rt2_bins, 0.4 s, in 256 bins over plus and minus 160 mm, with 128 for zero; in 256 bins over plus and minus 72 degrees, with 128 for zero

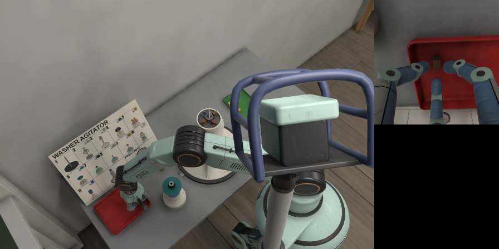R 431 409 34, 1 1 -100, 56 83 1, 24, tips 0 -20 147, 17 10 146, -17 10 146. Base. Camera -125 540 1463, 41 -33 -85, -69 -73 -5

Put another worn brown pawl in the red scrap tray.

0 124 84 194 128 128 135 209 128 128 128 128 128 128 128 128 128 128 128 128
